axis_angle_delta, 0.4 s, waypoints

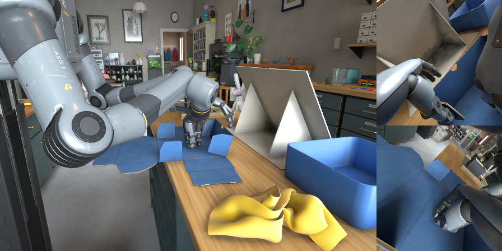R 454 -37 818, 1 0 -100, 7 100 0, 0, tips 15 43 122, 24 49 123, 6 48 123, -13 52 121. L 574 35 857, 14 -7 -99, -90 40 -15, 84, tips 16 4 123, 28 -97 125, 6 -96 125, -17 -97 121. Base. Camera 250 -753 1096, 25 93 -27, 96 -27 -1

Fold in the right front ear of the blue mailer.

right position: 0.0 0.2 -1.3; rotation: 0.53 0.84 0.10 0.6; thumb: 0.8 3.6 -2.2; index: -0.1 -1.9 -1.0; middle: 0.0 -0.7 -0.4; ring: -0.1 0.1 0.0
left position: 0.2 0.1 -0.2; rotation: -0.35 0.76 -0.55 0.1; gripper: 8.3; thumb: 0.1 -0.1 0.1; index: 0.0 0.0 0.0; middle: 0.0 0.0 0.0; ring: 0.0 0.0 0.0
base: 0.0 0.0 0.0
